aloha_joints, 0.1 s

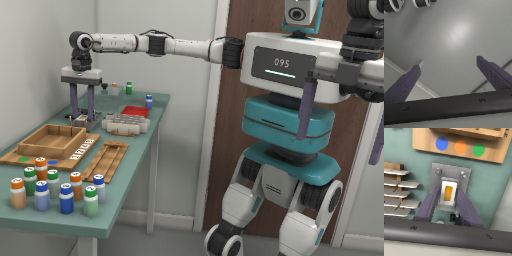R joints 87 70 -84 66 -92 92 -44, 471 -567 48, 0 0 -100, 63 -77 0, 44. L joints -35 134 48 95 125 -90 35, 445 294 229, 0 0 -100, 0 100 0, 128. Torso joints 326. Base. Camera 1091 481 457, -71 -61 -34, -67 74 9
[-0.612, 2.339, 0.833, 1.664, 2.177, -1.566, 0.617, 1.00, 1.519, 1.223, -1.471, 1.152, -1.607, 1.613, -0.759, 0.34, 0.326, 0.000, 0.000, 0.000]

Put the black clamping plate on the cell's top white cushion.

[-0.612, 2.339, 0.833, 1.664, 2.177, -1.566, 0.617, 1.00, 1.548, 1.222, -1.459, 1.143, -1.615, 1.653, -0.767, 0.43, 0.326, 0.000, 0.000, 0.000]
